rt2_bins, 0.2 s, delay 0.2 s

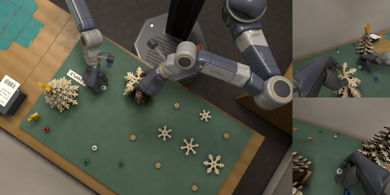R 498 -158 28, 9 41 -91, 99 -12 4, 14, tips 16 26 125, 15 66 126, 6 43 74, -10 40 66, -22 39 59. L 430 -9 200, -1 -43 -90, -99 12 -4, 14, tips 16 -25 125, 15 -64 126, 6 -44 68, -10 -41 61, -22 -40 55. Base. Camera 582 96 1173, -11 -5 -99, -44 90 0

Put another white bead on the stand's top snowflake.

0 128 128 128 128 128 128 255 128 131 127 129 124 127 128 128 128 128 128 128 128 128 128 128 128 110 128 128 128 255 128 128 128 128 128 128 128 128 128 128 128 128 128 128 128 128 128 128
